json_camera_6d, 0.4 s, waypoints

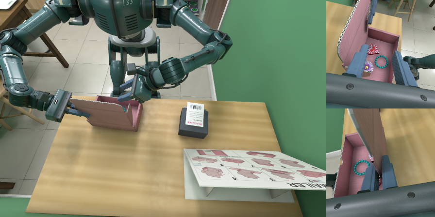R -299 18 588, 86 30 41, -8 87 -48, 7. L -144 -56 529, -81 23 53, 6 -88 48, 42. Base. Camera 670, 1 -48 -88
{"right": {"position": [-0.299, 0.018, 0.588], "rotation": [0.507, -0.380, -0.774, -0.076, 0.875, -0.479], "gripper": 0.007}, "left": {"position": [-0.144, -0.056, 0.529], "rotation": [-0.581, -0.422, -0.696, 0.062, -0.876, 0.479], "gripper": 0.042}, "base": [0.000, 0.000, 0.000]}

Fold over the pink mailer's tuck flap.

{"right": {"position": [-0.301, 0.020, 0.593], "rotation": [0.516, -0.373, -0.771, -0.074, 0.878, -0.474], "gripper": 0.000}, "left": {"position": [-0.173, -0.042, 0.460], "rotation": [-0.673, -0.389, -0.629, 0.063, -0.878, 0.475], "gripper": 0.042}, "base": [0.000, 0.000, 0.000]}
